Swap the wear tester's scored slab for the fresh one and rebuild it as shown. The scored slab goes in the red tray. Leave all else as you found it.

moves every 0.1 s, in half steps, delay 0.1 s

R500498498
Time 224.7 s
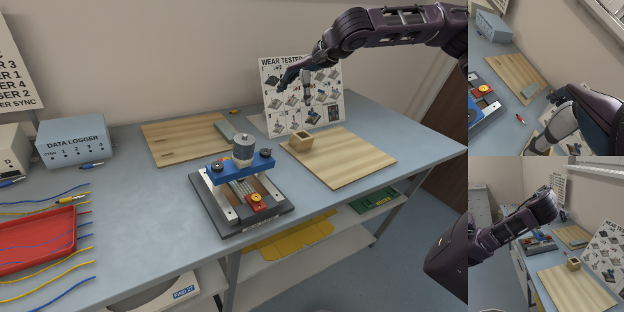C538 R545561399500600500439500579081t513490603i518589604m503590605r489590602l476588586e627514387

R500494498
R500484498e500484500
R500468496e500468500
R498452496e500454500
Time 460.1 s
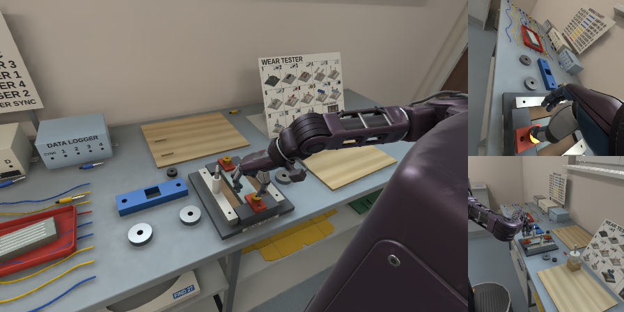C538 R517601348500600500404500529038t521518605i520570605m505567606r492534556l482533550e606546345

Rt516554463i502538478m498549480r494580526l486553531
Rt492544469i501520484m498531481r495574500l481567508
Rt488525481i500507492l489552488
Rt496508493i499503497m500503497l497522487
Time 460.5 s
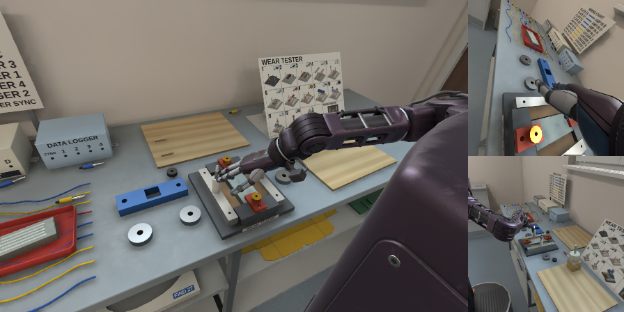C538 R517601348500600500404500529032t557576570i523617586m504624590r486604596l468579586e606546345

Rt498495504i494485512m499482513r500495503l501504496
Rt494482511i491455523m499443517r502464513l503483511
Rt484471510i494432519m501417490r505429497l510449509
Rt475463501i498444507m502434464r505431466l514436484
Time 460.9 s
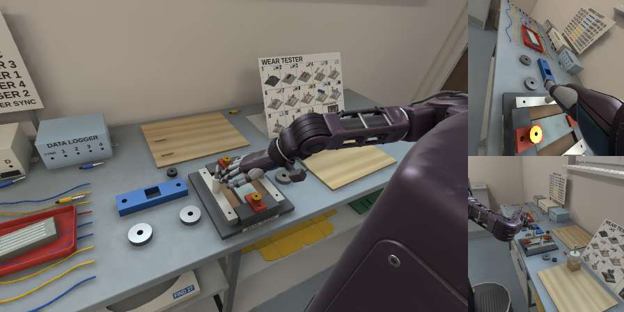C538 R517601348500600500404500529011t548579570i516601599m503604602r486603596l466597577e606546345

Rt477469496i500467498m503468460r503459459l511453467
Rt485480495i500488498l507483469
Rt493493496i500495499m500499493l503498486
Rt496497498i501496499m500500498r501500495l501500495
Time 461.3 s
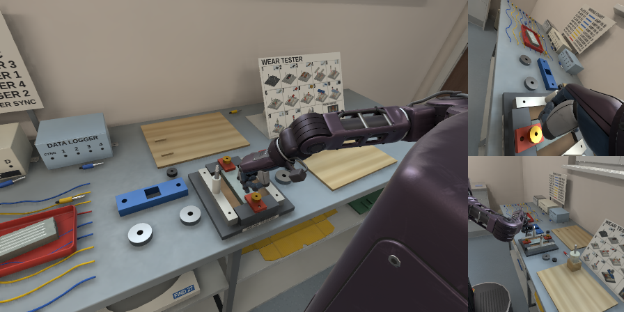C538 R517601348500600500404500529000t522541570i514545606m505537564r491534561l480532555e606546345

R498510498t498498499
R500526498r500500497
R500538498i500499500
R500540498
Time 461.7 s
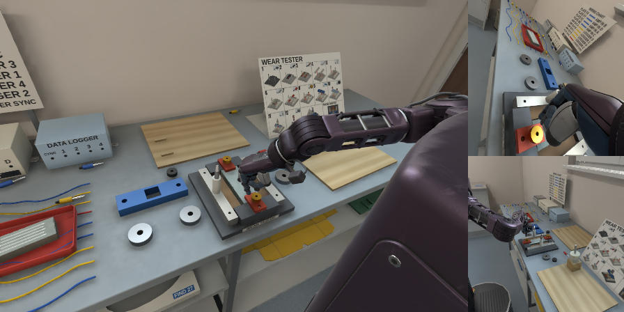C538 R517603348500600500404500529000t518538568i515541605m505537562r492534556l481532550e606547345

R502528502
R507514510
R515504517
R523500521
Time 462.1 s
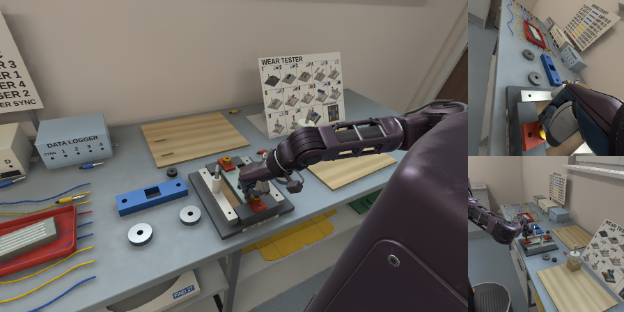C538 R518609348500600500404500529000t518537568i515540605m505537562r491534556l481532550e606550344

R531500520
R539500516
R541502510i500495499
R536502498i501493498
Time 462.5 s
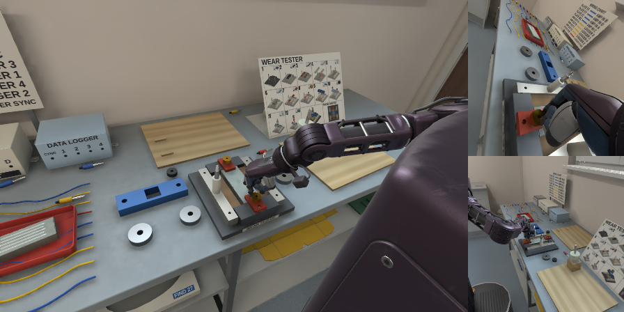C538 R522608352500600500404500529000t518537568i513548607m505537562r491534556l481532550e610547343

R521500485500500500500i501492498
R503498480i501494498
R489498479
R477500477i500499500
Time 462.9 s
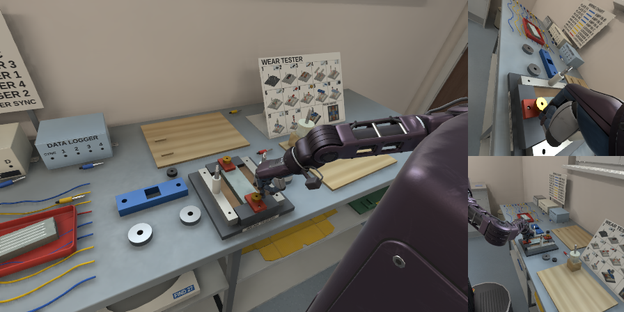C538 R528609351500600500404500529000t518537568i514540604m505537562r491534556l481532550e614546341

R467500478i499503501e475508513
R457500480
R455498490i499506503
R458498500i498509504
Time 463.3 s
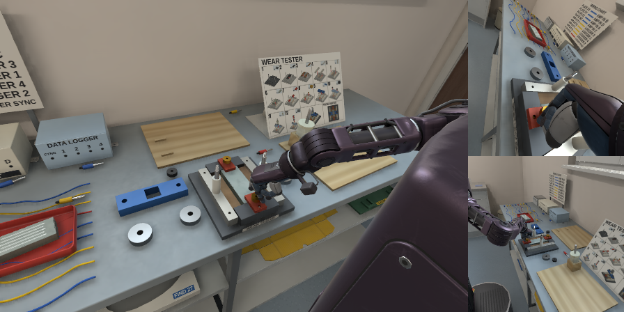C538 R524609347500600500404500529000t518535568i516531601m505537562r491534556l481532550e610548342

R473500513i498509504
R491500519i499508503
R509500520i500503501
R523498519i500499500
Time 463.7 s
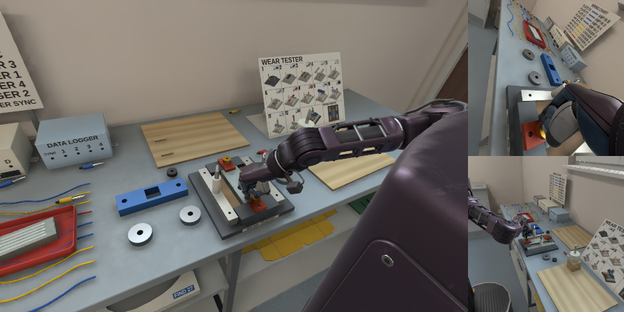C538 R518609348500600500404500529000t518537568i514541605m505537562r491534556l481532550e606549344

R531500518
R537500514i500496499
R538502508
R534500496i501492498
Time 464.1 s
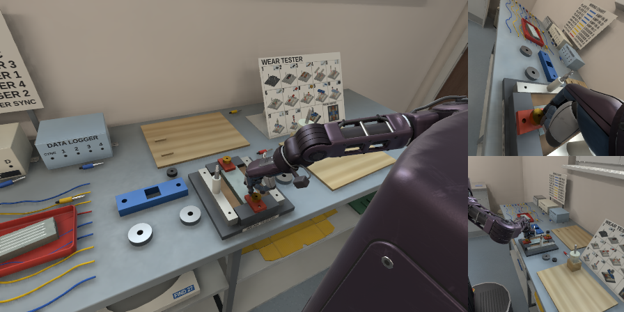C538 R523609353500600500404500529000t518537568i513548607m505537562r491534556l481532550e610547343

R519500487i501492498
R505498480i501493498
R489500479i500498499
R477500477
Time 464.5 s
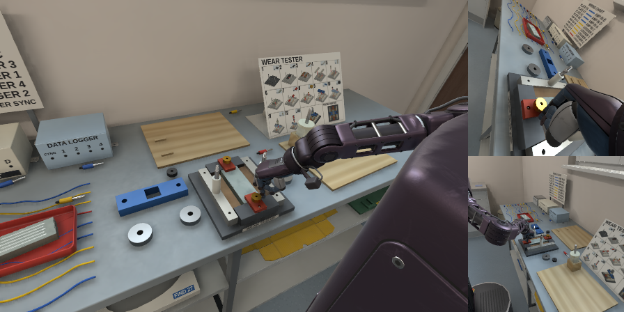C538 R528609351500600500404500529000t518537568i515540604m505537562r491534556l481532550e614546341

R467500480
R459500480i499508503
R457500488i498511505
R462500498i497513506
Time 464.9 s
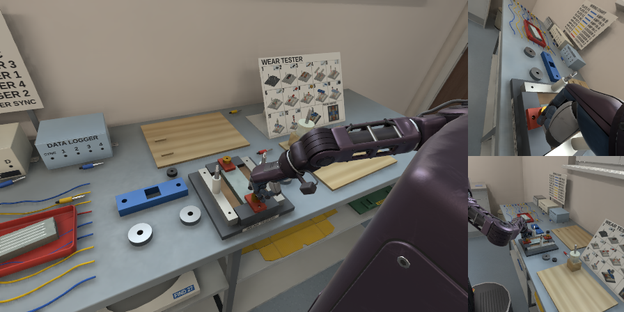C538 R524609347500600500404500529000t518537568i517529599m505537562r491534556l481532550e610548342

R475500511i497514506
R491500519i498510503
R507500520i500501500
R521500519i500497499
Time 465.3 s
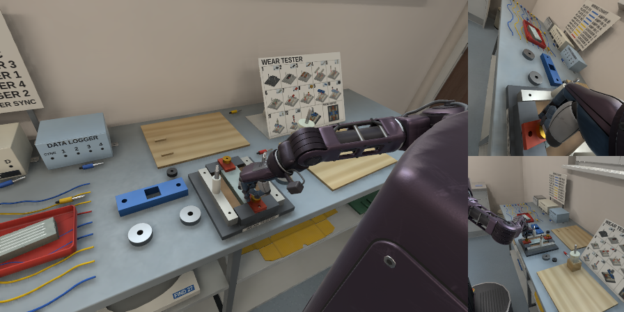C538 R518609349500600500404500529000t518537568i514544606m505537562r491534556l481532550e606550344

R531500516
R539500514
R540500508i501495499
R534502498
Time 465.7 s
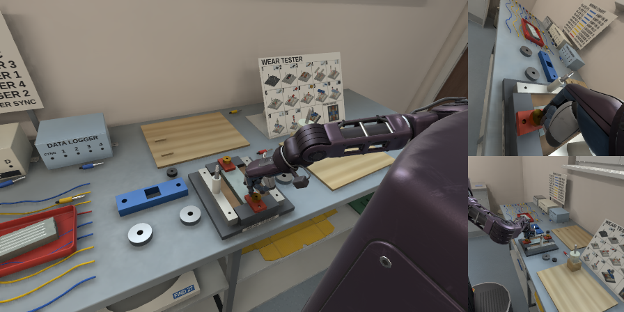C538 R522608352500600501404500529000t518537568i513548607m505537562r491534556l481532550e610547343

R521500485i501493498
R505498480i501493498
R489498479i500497499
R477500479i500501500e484504509
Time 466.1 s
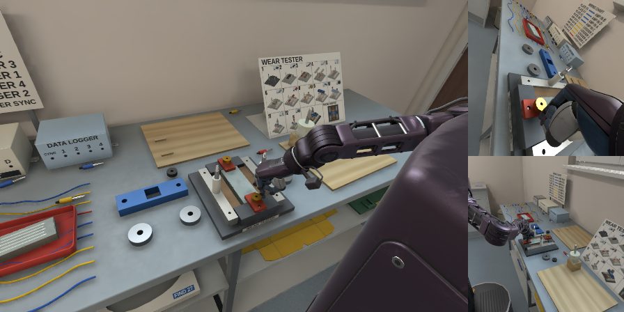C538 R528609351500600500404500529000t518537568i515540604m505537562r491534556l481532550e614546341

R467502478
R459500480i499503501
R453498489i499506502
R458498500i499508503
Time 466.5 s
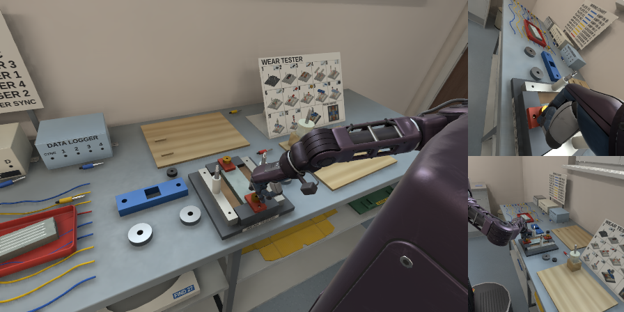C538 R524609347500600500404500529000t518535568i516532601m505537562r491534556l481532550e610548342

R471498514i498509503
R493500518i499507502
R509500520i499503501
R523500519i500501500
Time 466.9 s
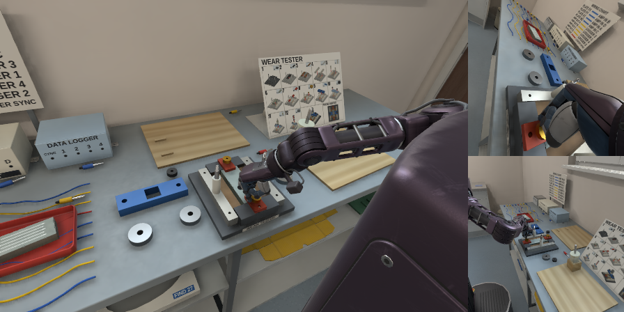C538 R518609349500600500404500529000t518536568i515538604m505537562r491534556l481532550e606549344

R531500520i500501500
R539502516
R543502510i501495499
R536502496
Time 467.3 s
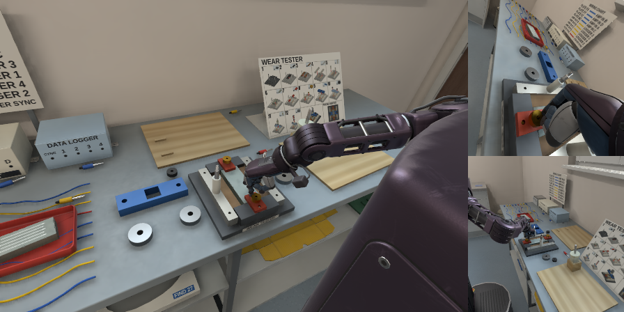C538 R522608353500600501404500529000t518537568i514547606m505537562r491534556l481532550e610547343

R521500485i501494498
R503500480i500497499
R489500481i500499500
R477500479
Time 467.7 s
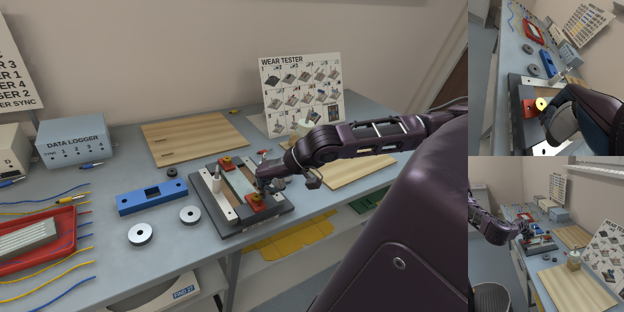C538 R528609351500600500404500529000t518537568i515540604m505537562r491534556l481532550e614546341

R467498478i500502501
R457498478i499503501
R455498486
R460500498i498509504
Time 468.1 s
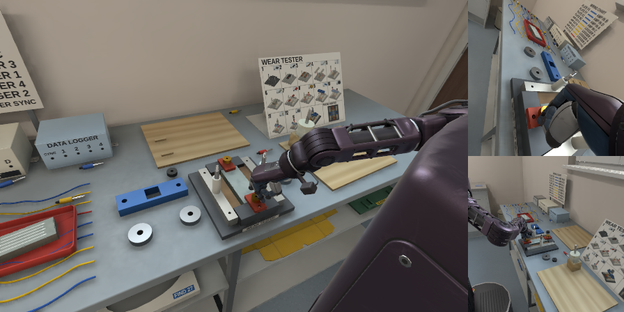C538 R524609348500600500404500529000t518536568i516530600m505537562r491534556l481532550e610548342

R472498508i498511505
Ri498511504
hold
R500500498i500501500
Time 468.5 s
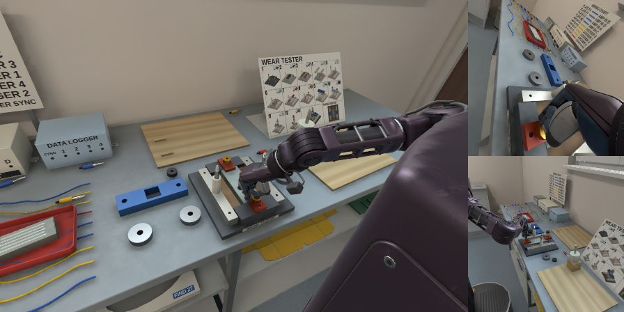C538 R518609348500600500404500529000t518537568i514541605m505537562r491534556l481532550e606550344

Ri500498499
hold
R500500506i500501501
R505500514i500501501
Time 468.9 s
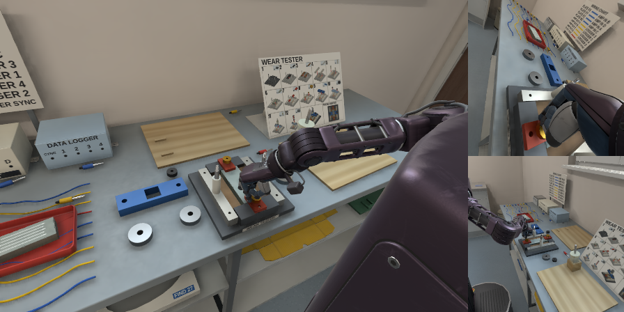C538 R518609348500600500404500529000t518537568i515539604m505537562r491534556l481532550e606550344

R515500519
R527500521
R537500518i500499500
R543502514i500496499
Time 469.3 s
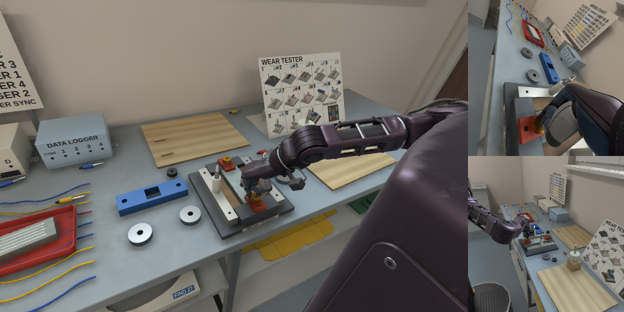C538 R520609351500600500404500529000t518537568i514545606m505537562r491534556l481532550e608549344

R538502502i500495499
R528500491i501492498
R511498483i501493498
R497500480
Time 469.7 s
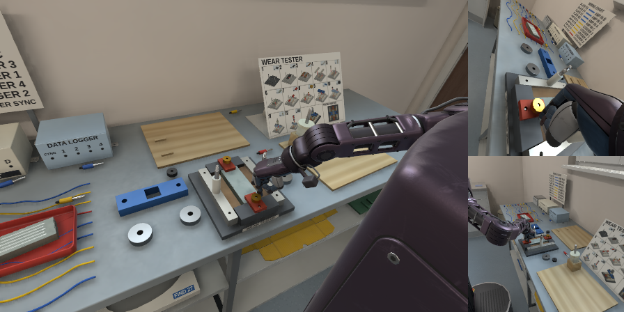C538 R527609353500600500404500529000t518537568i514542605m505537562r491534556l481532550e613546341

R483500479i500499500e488502507
R471500478i500501500
R463500478i500502501
R455498482i499507503
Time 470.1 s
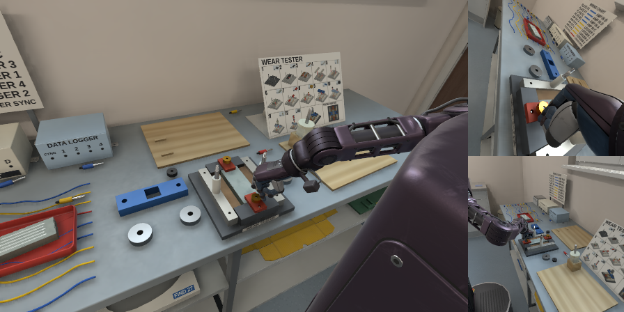C538 R526609349500600500404500529000t518536568i516534602m505537562r491534556l481532550e612547342

R456498494i498510504
R464498508
R483500517i498510503
R501500518i499504501
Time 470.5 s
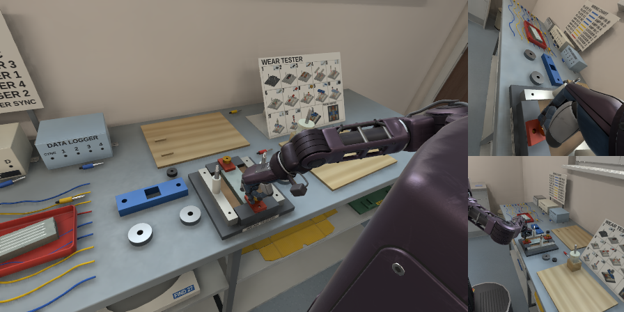C538 R519609347500600500404500529000t518537568i515540604m505537562r491534556l481532550e606549344

R517498517i500499500
R525498519i500499500
R533500518
R539502514i501493498
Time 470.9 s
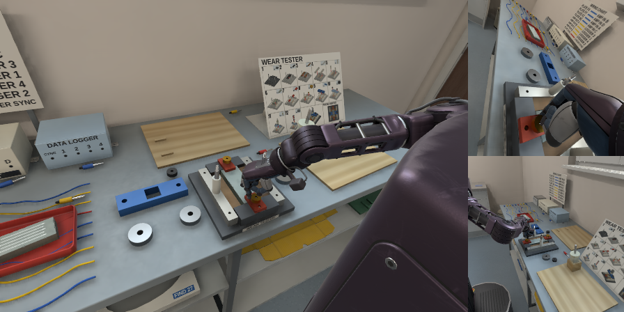C538 R520609351500600500404500529000t518537568i513546606m505537562r491534556l481532550e608548344

R538502502
R530500490i502490497
R513498481
R497498480i500499500
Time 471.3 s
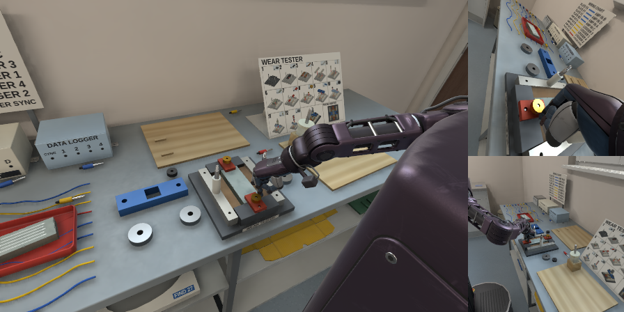C538 R527609353500600500404500529000t518537568i515540604m505537562r491534556l481532550e613546341

R483500479i499502501
R471500480
R463500480
R457500482
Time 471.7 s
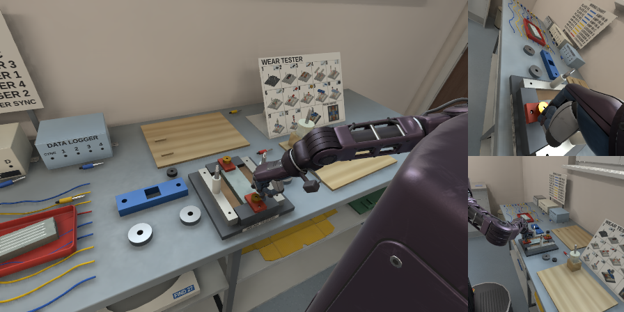C538 R526609349500600500404500529000t518537568i516534602m505537562r491534556l481532550e612547342

R458500492i498511504
R464498504i497514506
R481500517
R499500520i499508503
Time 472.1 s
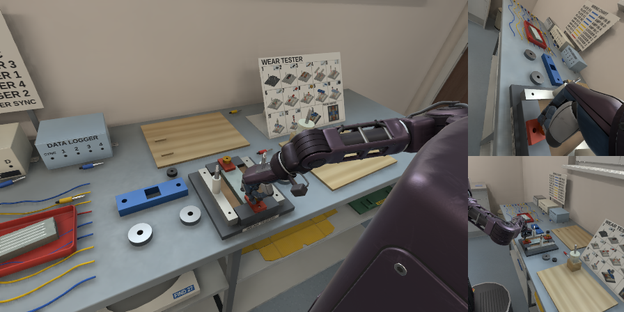C538 R519609347500600500404500529000t518537568i515538604m505537562r491534556l481532550e606550344

R517500519i500499500
R527498519i501497499
R533498514i500497499
R537500512
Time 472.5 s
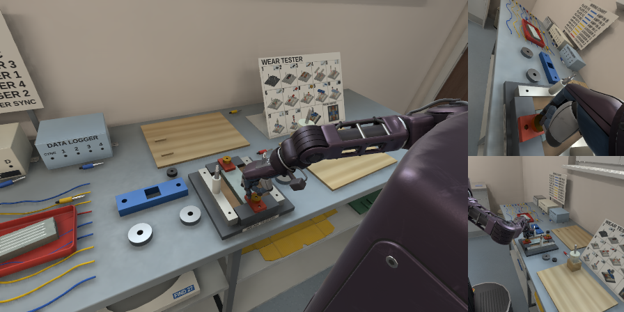C538 R520609351500600500404500529000t518537568i514547607m505537562r491534556l481532550e608548344

R536502504i501492498
R528500494i501490498
R513500483i501492498
R497498478i501495498
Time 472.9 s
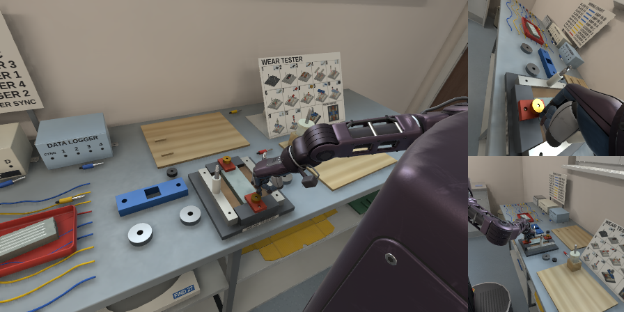C538 R527609353500600500404500529000t518537568i514543605m505537562r491534556l481532550e613546341

R483500479i500499500e490504505
R471500478i500501501e479506511
R463500478i499504502
R457498482i499506502
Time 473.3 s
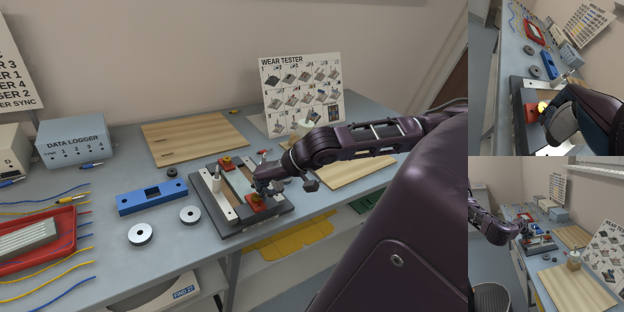C538 R526609349500600500404500529000t518537568i516533602m505537562r491534556l481532550e612547342

R457498490i499507503
R464498504i498511505
R481500515i498513506
R499502520i498511504
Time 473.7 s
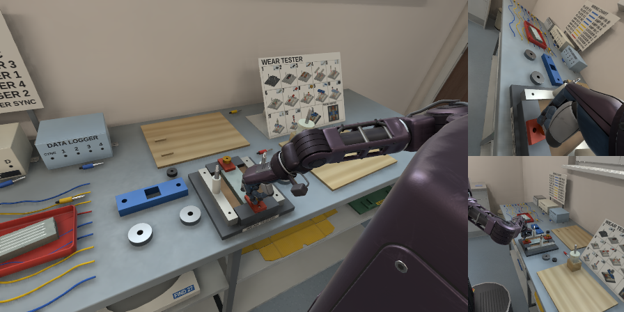C538 R519609347500600500404500529000t518537568i515535603m505537562r491534556l481532550e606549344

R517500519i499503501
R527498519i500498499
R533498516i500497499
R537500512i501495499
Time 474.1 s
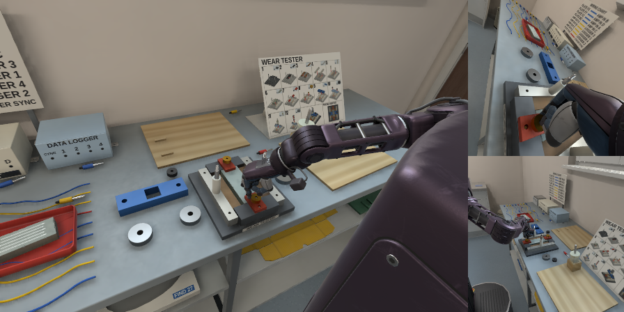C538 R521609351500600500404500529000t518537568i513547607m505537562r491534556l481532550e608548344

R538502504i501492498
R532498496i501491498
R520482493i501492498
R502464498500498500500i501496499
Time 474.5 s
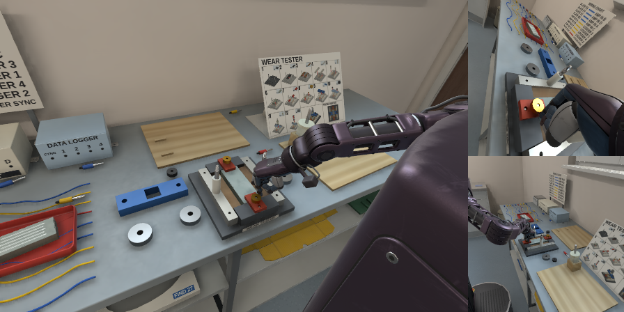C538 R527609353500600500404500529000t518537568i514543605m505537562r491534556l481532550e613545341

R479458519500492500500i500499500
R454462543500484500500
R435474562500482500500
R426484570500486500500
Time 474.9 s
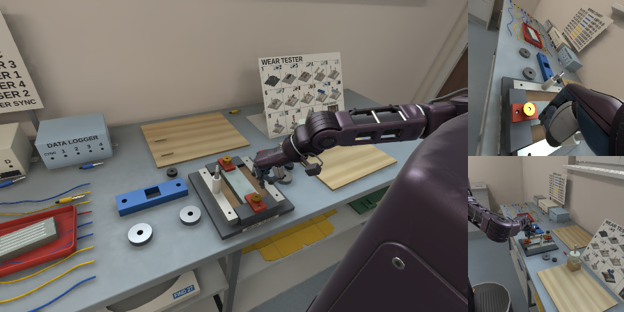C538 R525602356500600500403500524000t518537568i515539604m505537562r491534556l481532550e612542343

R422492574500488500500e414492539
R422496576500486500500e410496533
R424500576500486500500
R428504570502486500500
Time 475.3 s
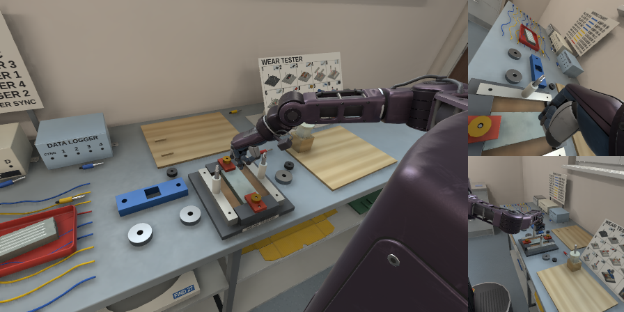C538 R511600370500600499401500515000t518537568i515539604m505537562r491534556l481532550e596541351

R443512553502486500500
R462518534502486500500
R483516515
R494506504502496502500
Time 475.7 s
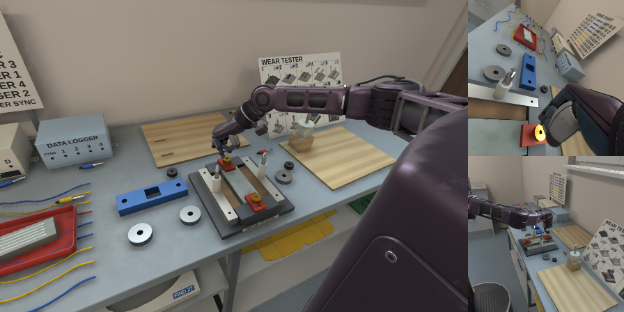C538 R499602382500600499400500505000t518537568i515539604m505537562r491534556l481532550e580544353

hold
hold
hold
hold
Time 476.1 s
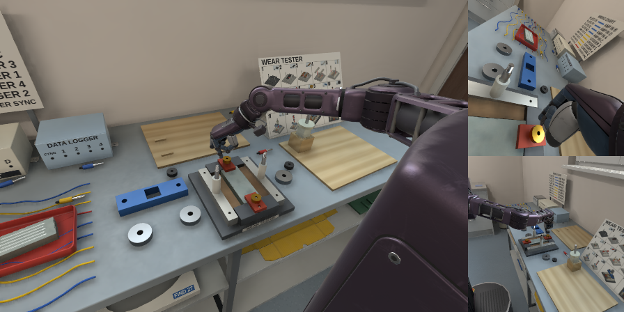C538 R499603383499600500400499503000t518537568i515539604m505537562r491534556l481532550e579545353

hold
R502500498
hold
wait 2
R500510496500500498500
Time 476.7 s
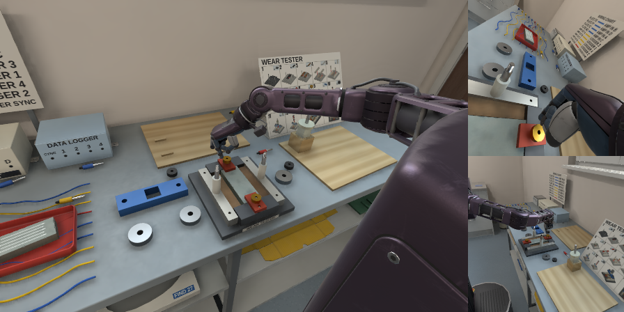C538 R499603383499600500400499503000t518537568i515539604m505537562r491534556l481532550e579545353

R500522496
R498528496
R498524500
R500514508
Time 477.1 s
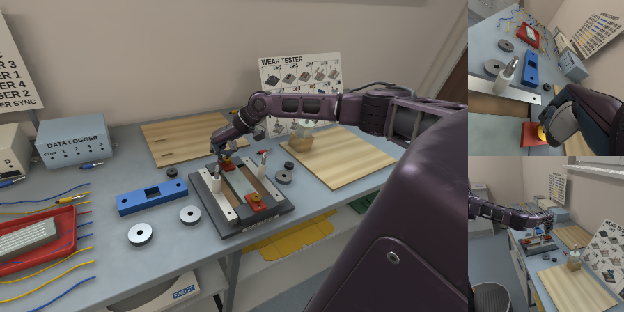C538 R499607382500600500400500503000t518537568i515539604m505537562r491534556l481532550e578547352

R505506516
R513500521
R521498525
R532500528i500499500
